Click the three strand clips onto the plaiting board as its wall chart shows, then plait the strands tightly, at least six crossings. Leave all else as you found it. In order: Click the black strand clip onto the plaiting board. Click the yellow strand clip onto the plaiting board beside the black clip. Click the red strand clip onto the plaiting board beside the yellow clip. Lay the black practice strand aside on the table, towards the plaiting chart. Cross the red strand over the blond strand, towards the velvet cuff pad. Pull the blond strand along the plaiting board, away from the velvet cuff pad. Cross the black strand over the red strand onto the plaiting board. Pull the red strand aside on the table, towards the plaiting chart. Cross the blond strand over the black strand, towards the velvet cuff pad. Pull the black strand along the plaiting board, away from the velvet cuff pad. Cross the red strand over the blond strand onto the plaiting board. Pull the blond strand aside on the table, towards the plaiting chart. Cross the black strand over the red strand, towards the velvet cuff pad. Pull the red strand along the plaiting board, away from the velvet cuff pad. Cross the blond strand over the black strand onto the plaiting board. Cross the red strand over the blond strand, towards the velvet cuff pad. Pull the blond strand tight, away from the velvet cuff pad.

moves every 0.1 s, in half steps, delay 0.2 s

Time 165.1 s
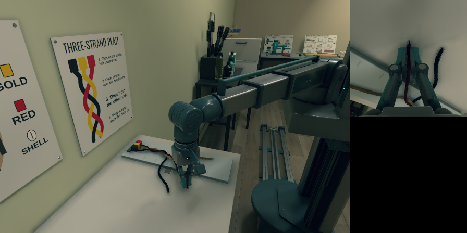C526 R505619367501600501407501463005e526561381

hold
hold
hold
hold
R500500500500500500513
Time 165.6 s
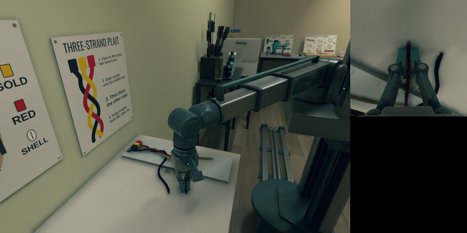C526 R505622367500600500406500465005e525564380

hold
R500498500
hold
hold
R500492500
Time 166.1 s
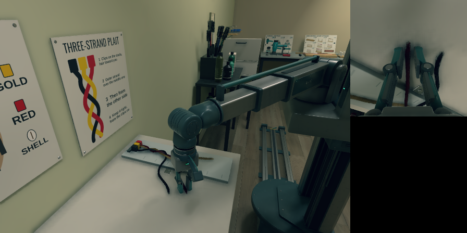C526 R505622367500600500406500465018e525564380

R500480500
R506460510500492500500
R515444522500480500504
R536452553498454499500
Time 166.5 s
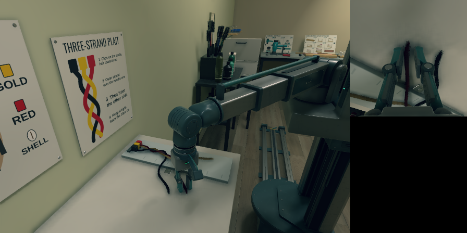C526 R505621367500600500406500465018e525563380

R557474583498424499508
R575498610500402500500
R580508620500394500503
R578508613500398500500
